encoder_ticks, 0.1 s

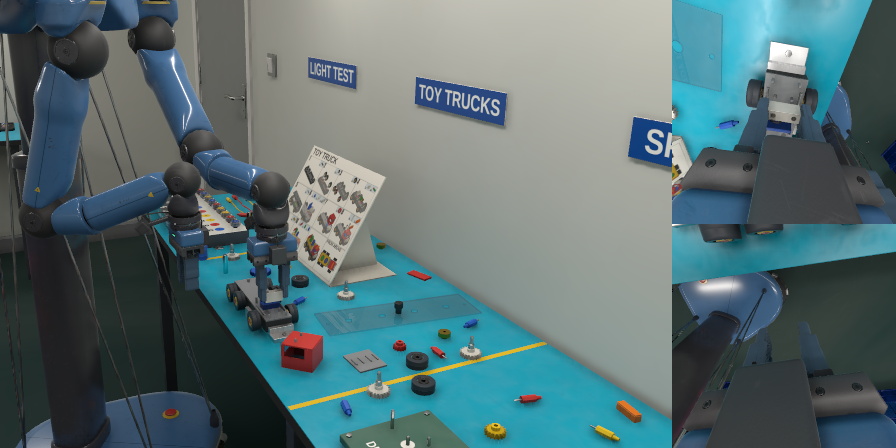R joints 1 -24 137 0 -113 -34, 273 -217 95, 0 0 -100, 55 -83 0, 36. L joints -50 42 50 0 -92 -11, 460 -238 85, 0 0 -100, -88 -48 0, 37. Torso joints 671. Base. Camera 687 -1550 668, -7 95 -31, 100 8 1
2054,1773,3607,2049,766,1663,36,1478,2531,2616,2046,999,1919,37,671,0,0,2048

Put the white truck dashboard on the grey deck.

2054,1773,3606,2050,766,1663,36,1480,2538,2586,2049,1017,1918,0,671,0,0,2048
